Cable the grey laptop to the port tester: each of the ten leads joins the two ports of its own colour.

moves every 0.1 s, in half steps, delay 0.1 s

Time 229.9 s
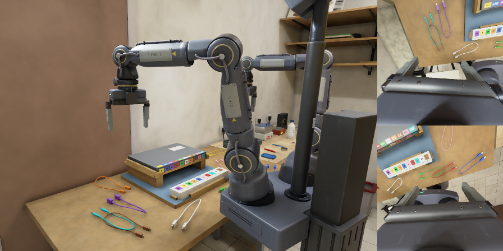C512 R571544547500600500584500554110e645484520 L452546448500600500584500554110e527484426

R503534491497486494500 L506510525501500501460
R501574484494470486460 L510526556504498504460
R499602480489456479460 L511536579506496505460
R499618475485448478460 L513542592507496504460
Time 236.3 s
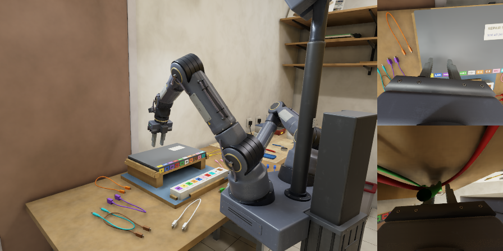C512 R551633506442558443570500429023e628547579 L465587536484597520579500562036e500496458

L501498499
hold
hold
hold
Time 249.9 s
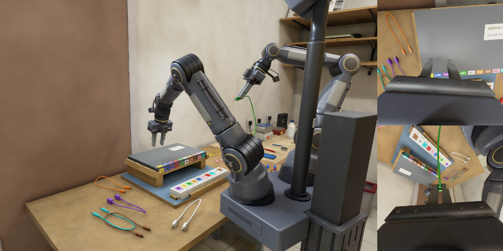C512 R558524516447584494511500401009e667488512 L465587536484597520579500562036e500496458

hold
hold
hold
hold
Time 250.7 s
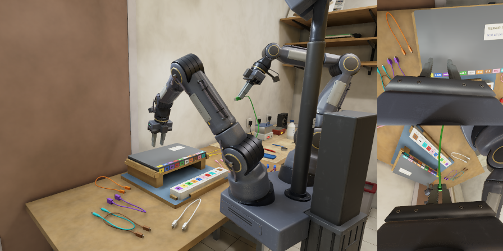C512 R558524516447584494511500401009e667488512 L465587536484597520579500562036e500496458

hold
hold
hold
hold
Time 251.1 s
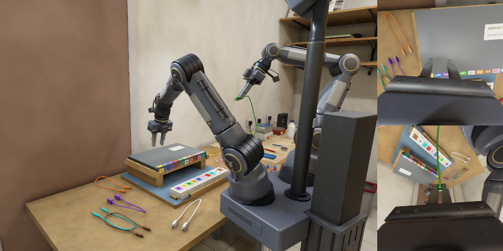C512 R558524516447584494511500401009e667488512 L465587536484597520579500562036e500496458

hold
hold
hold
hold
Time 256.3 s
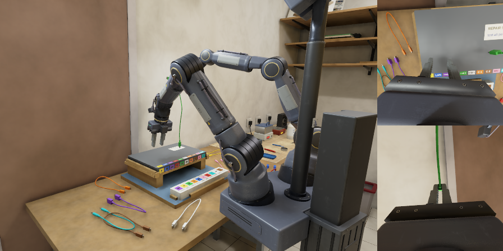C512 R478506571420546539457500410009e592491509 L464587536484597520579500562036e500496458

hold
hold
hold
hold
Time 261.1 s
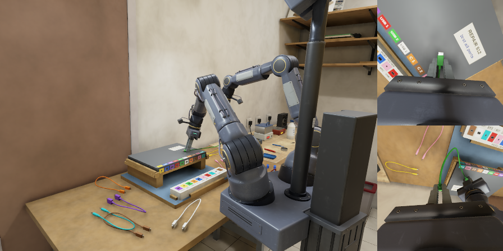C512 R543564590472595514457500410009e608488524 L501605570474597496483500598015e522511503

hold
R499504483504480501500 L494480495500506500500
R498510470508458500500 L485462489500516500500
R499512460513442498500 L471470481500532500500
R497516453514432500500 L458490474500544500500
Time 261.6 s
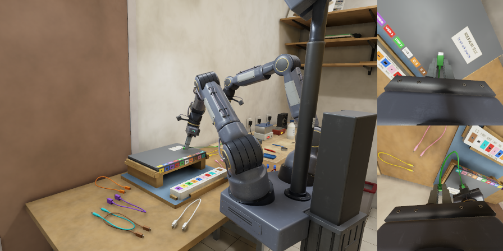C512 R543566586470595511477504403009e611487524 L499600569474597498492500600015e521509500

R497518451516428501500 L452498472500548500500e453488459
R497518451516428501500 L455498472500548500500
R498518449514428500500 L454496470500550500500
R498520449514426500500 L454496470500552500500
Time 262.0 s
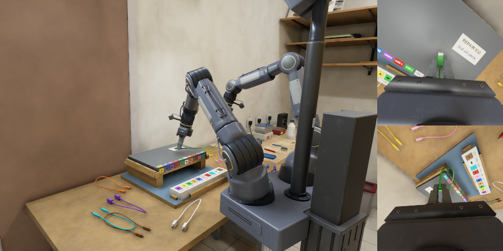C512 R542570576465594505530516406009e617486525 L489599563475597507528500596015e512505491

R498520449516426501500 L455498472500550500500
R498520449517426502500 L457498473500548500500
R495518449519426504500 L464498477500540500500
R493518446519426506500 L475498482500528500500
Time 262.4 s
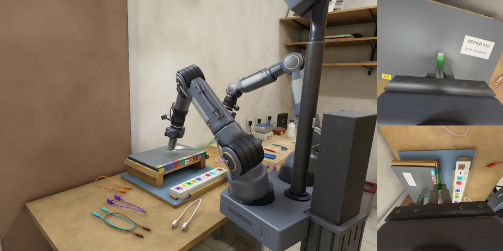C512 R541575565464593496575526440009e621486527 L479599558480597516561500579015e504504482

R490520447517430508500 L490498490499514501500
R490520447519430509500
R487520444519428512500 L501498499500500500500
R484520441520426513500
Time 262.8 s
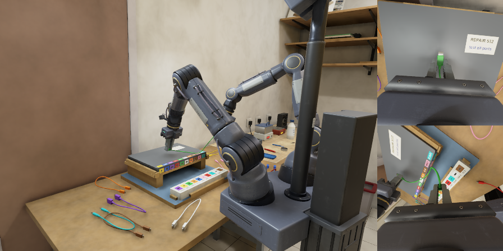C512 R538579553462592489593537492009e622487530 L476599556481597518569500573015e501504478

R484520444519430515500
R484522441519430515500
R484522441519430515500
R483520443519430515500
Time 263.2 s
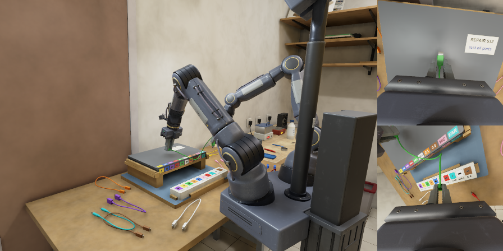C512 R534584541460590482578544546009e621489534 L476599556481597518568500573015e501504478

R480518443519430518500
R477518446519432521500
R474518446521432522500
R470518444521432522500
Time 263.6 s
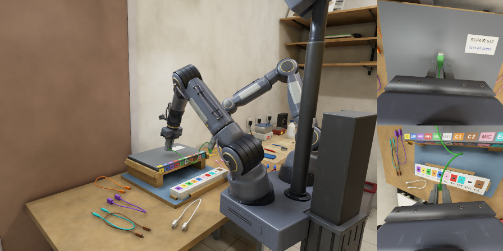C512 R529589528460588474536541584009e618493539 L476599556481597518568500573015e501504478

R464518445521432525500
R461516445522434526500
R459514445521434528500
R457514446519434529500
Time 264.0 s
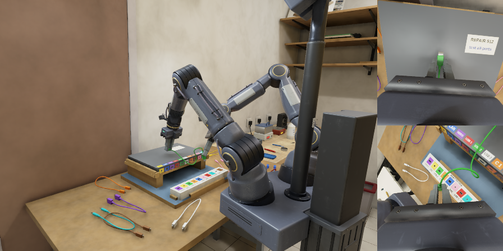C512 R520593516459585467482528594009e610499545 L476599556481597518568500573015e501504478

R456518445519432529500 L503498500
R457524449521438528500
R462546464516450524500
R467566483510466515500
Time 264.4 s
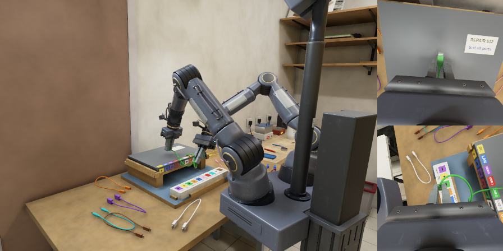C512 R510598505460582460435506576009e599508550 L476599556481597518568500573015e501504478

R480564498504484507500
R492546503502496504500
R499530504
R500514503
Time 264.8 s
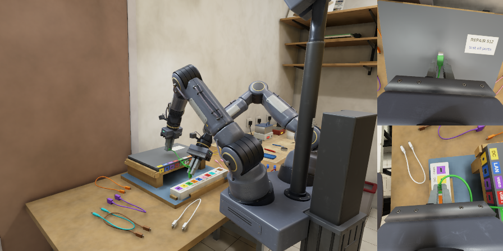C512 R506611505460581458427500568009e590519554 L476599556481597518568500573015e501504478

R501506501
hold
hold
hold
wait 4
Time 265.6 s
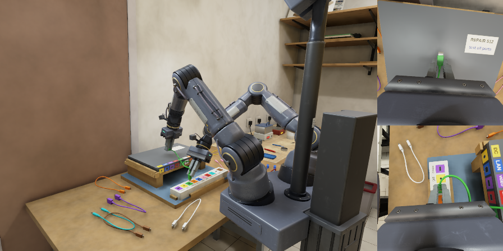C512 R505612505460581458427500569009e589521554 L476599556481597518568500573015e501504478

hold
R501502501
R499506504
R499510504
R500512500
R501516499
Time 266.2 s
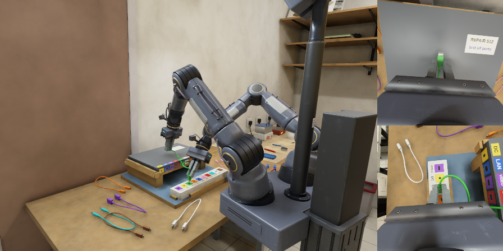C512 R505614506460581458427500569009e589522555 L476599556481597518568500573015e501504478

R501520499
R503512500
R504508501501500499500
R504506501
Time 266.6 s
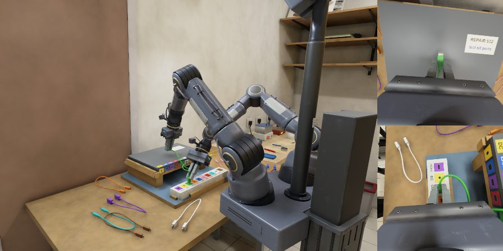C512 R505617506459581457427500569009e588524555 L476599556481597518568500573015e501504478

hold
hold
R504510501
R504514501
R504516501
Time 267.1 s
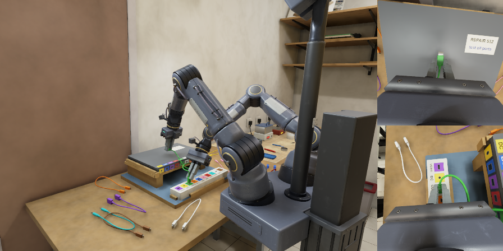C512 R505617506460581458427500569009e587524555 L476599556481597518568500573015e501504478

R506518503
R506522503
R506522503
hold
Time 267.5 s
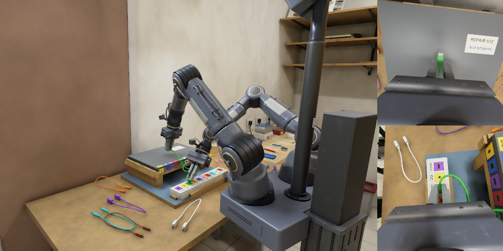C512 R505618506459581457427500568009e587525556 L476599556481597518568500573015e501504478

hold
R504510501501500499500
R503502500500500500512
R503500500
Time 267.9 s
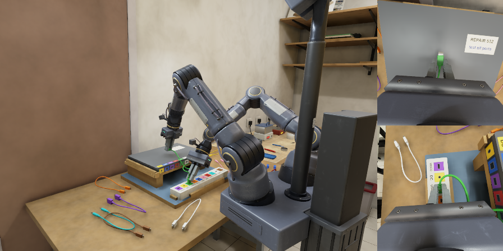C512 R505618506459580457427500568009e588526556 L476599556481597518568500573015e501504478

hold
hold
hold
hold
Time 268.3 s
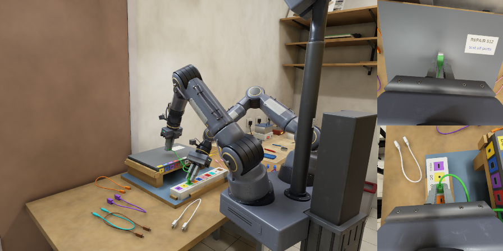C512 R505618506459580456427500568021e588526556 L476599556481597518568500573015e501504478

hold
hold
R503492500
R510464507
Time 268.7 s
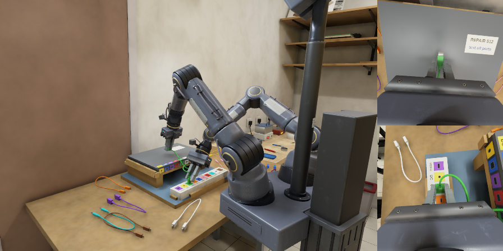C512 R505618506459580457427500568021e588525556 L476599556481597518568500573015e501504478

R520432516503500500500
R539412531507498498500
R559406545515496495500
R584422559528494493500
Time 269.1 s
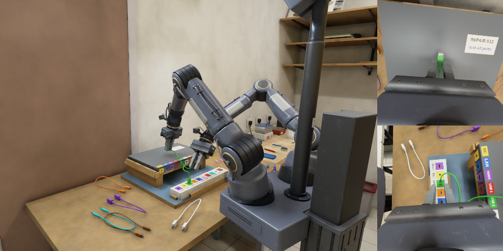C512 R511603511460582460427497568021e596517556 L476599556481597518568500573015e501504478

R601442570538492492500 L504498496
R609454574541492489500 L519498482501500501500
R613458578545490487517 L538498465504500504500
R613466578546490486500 L555496450506500505500
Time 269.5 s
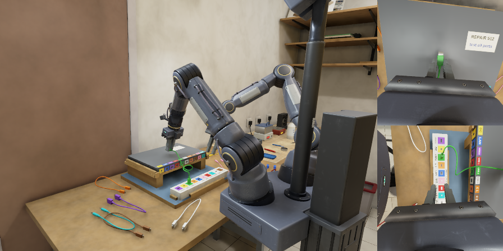C512 R532590526467593483422484561021e616499548 L479599554480596518568500573015e501503477

R614474580546490483500 L562496443504500507500
R617484582546490480500 L567498440503500506500
R617496582545490479500 L566498441504500504500
R617506582544490476500 L563500441506500505500e530472462
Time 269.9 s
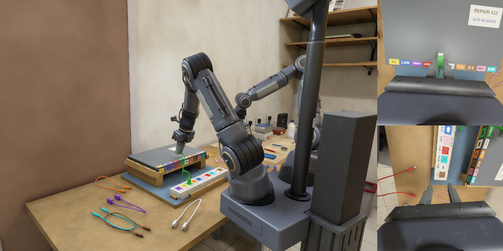C512 R557585544480597513416476548038e634488535 L492598541476594522568500573015e509494469

R617512582546490474500 L558508444506500505500
R616518581544490473500 L541530462
R617526582544490473500 L522550479501500501500
R614536580542490473500 L505550494
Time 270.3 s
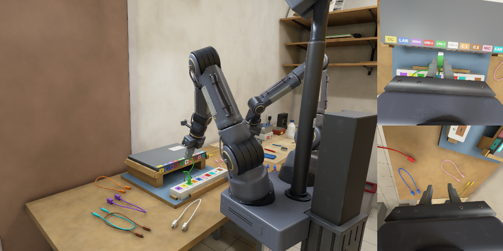C512 R583588561495590543408479534038e644486527 L503603531473593526568500573015e515489464

R610546576540492475500 L499536501
R603556569536494476500e475522556 L499522501
R598566565530494476500e465540585 L499512499
R593576559528494479500e456560612 L499504499
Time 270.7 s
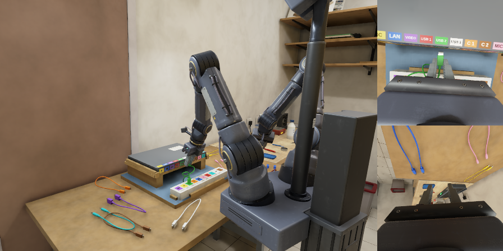C512 R606599578508574567403489524038e643488532 L503610532473593526568500573015e515492471

R581580551523496481500e456582623
R566574540519498485500
R550556528512498490500 L501498499
R532534516508498494500
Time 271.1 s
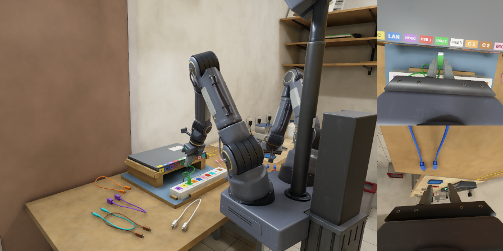C512 R622615588515562577402498520038e635503555 L502611532473593526568500573015e515492471

R517520508504500496500
R507510501503500497500
R503502500
hold
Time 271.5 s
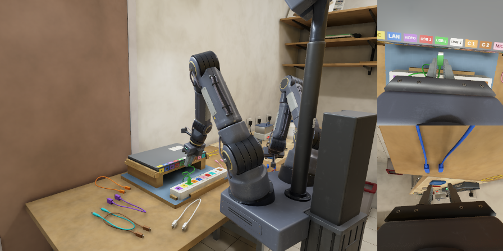C512 R626619590516559579402500520038e634511562 L503610532473593526568500573015e515492471

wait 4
L500500497
hold
hold
hold
L492500503
L486502509
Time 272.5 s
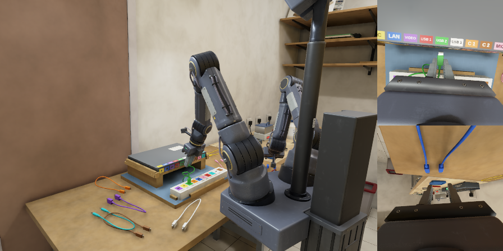C512 R626619590516559579402500520038e634511562 L502611532473593526568500573015e515492471

L483502512
L483498512
R500498497 L490496507
L493498504
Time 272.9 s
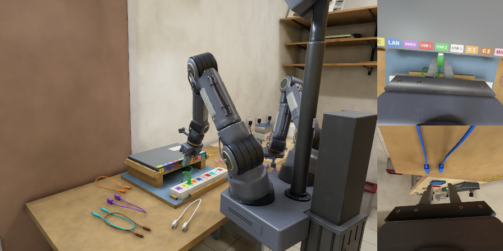C512 R626619590516559579402500520038e634511562 L500611534473593525569500573015e513493473

hold
hold
L492498506
L489498509
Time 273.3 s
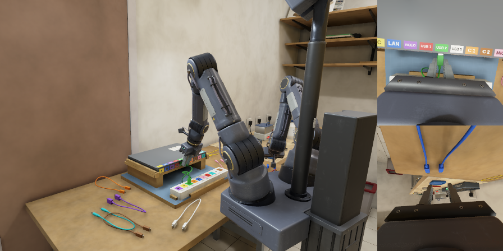C512 R626619590516559579402500520038e634511562 L499611534473593525568500573015e513493473

L485498510
L486498509
L485498510
L482498513
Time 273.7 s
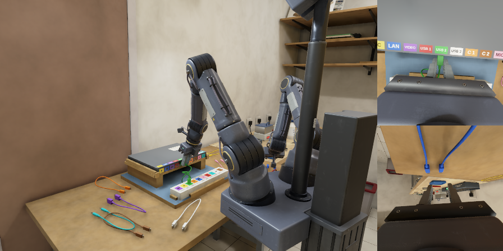C512 R626619590516559579402500520038e634511562 L499611535474593525569500573015e512494473

hold
hold
R495518506500508500490
R492536509500514500500
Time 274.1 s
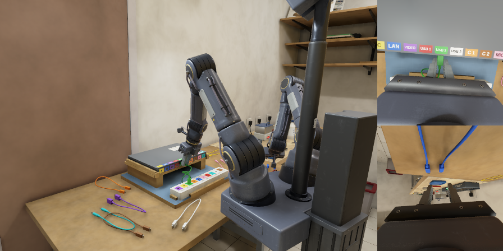C512 R626619590516559579402500520038e634511562 L499611535475594524569500573015e512494473

R490548510500516500500
R492550509500514500500
R495540506500508500500
R499526501
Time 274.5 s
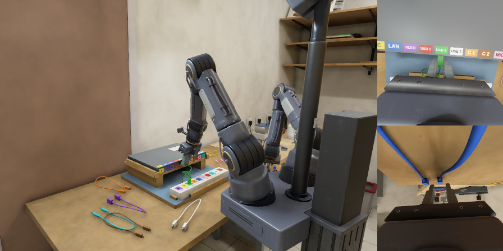C512 R624630592525559577405500531028e627521569 L499611535475594524569500573015e512494473

R500514500
R499508499
R497504500
hold
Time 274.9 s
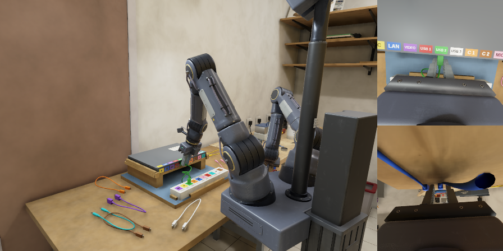C512 R625633592525559577405500531028e626526572 L499611535475594524569500573015e512494473

hold
R497498500500500500472
hold
hold
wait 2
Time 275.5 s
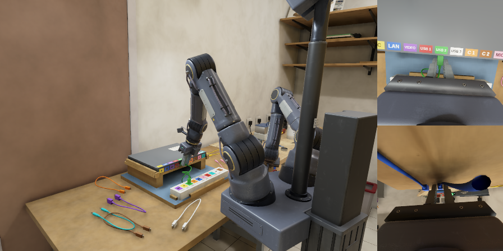C512 R625633592525559577405499531013e626526572 L499611535475594524569500573015e512494473

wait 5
R497500500
R496500502
hold
hold
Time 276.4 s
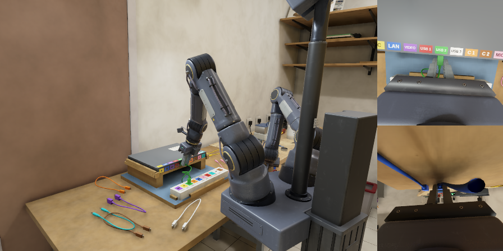C512 R624633593525559577405499531012e626526572 L499611535475594524569500573015e512494473

hold
R497466500499500499500 L490498507503500503500
R496428502499498499500 L497500500500500500510
R490396502498494496500 L499500499500500500509
R487380502498490493500
